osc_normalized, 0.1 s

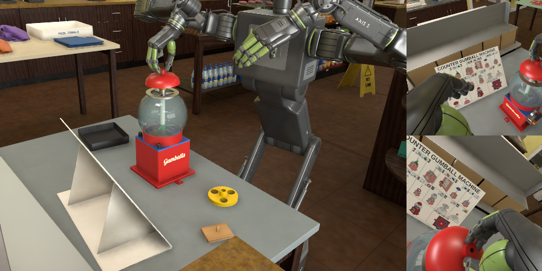R 436 -202 391, 0 0 -100, 94 -34 0, 14, tips 14 32 123, 25 62 125, 6 61 125, -10 41 58, -21 39 53. L 416 127 489, -22 -46 -86, -90 43 0, 96, tips 15 12 123, 21 -106 124, 4 -106 125, -13 -107 122, -28 -104 102. Base. Camera 1319 616 722, -73 -53 -43, -60 80 5

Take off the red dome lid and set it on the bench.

[0.016, -0.032, 0.095, 0.000, 0.000, 0.000, 1.00, 0.000, 0.000, 0.000, 0.000, 0.000, 0.000, 0.000, 0.000, 0.000, 0.000, 0.000, 0.000, 0.000, 0.000, 0.000, 0.000, 0.000, 0.000, 0.000, 0.000, 0.000, -1.00, 0.000, 0.000, 0.000, 0.000, 0.000, 0.000, 0.000, 0.000, 0.000, 0.000, 0.000, 0.000, 0.000, 0.000, 0.000, 0.000, 0.000, 0.000]
